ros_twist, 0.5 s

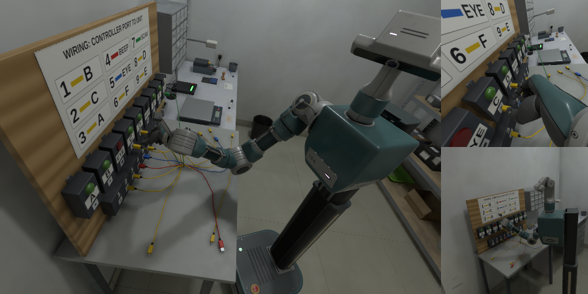R 621 -304 1035, 73 -30 -62, -38 -93 0, 11, tips 15 29 124, 15 65 125, 6 44 74, -9 40 66, -21 39 60. Base. Camera 610 337 1562, -32 -69 -65, -94 30 15

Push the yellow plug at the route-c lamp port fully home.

twist: {linear: {x: -0.001, y: -0.001, z: -0.005}, angular: {x: 0.00, y: 0.00, z: 0.00}}
gripper: {position: 0.010}
thumb: {thumb_x: 0.000, thumb_y: 0.000, thumb_z: 0.000}
index: {index_x: 0.000, index_y: 0.000, index_z: 0.000}
middle: {middle_x: 0.000, middle_y: 0.000, middle_z: 0.000}
ring: {ring_x: 0.000, ring_y: 0.000, ring_z: 0.000}
little: {little_x: 0.000, little_y: 0.000, little_z: 0.000}
cmd_vel: {linear: {x: 0.000, y: 0.000}, angular: {z: 0.000}}
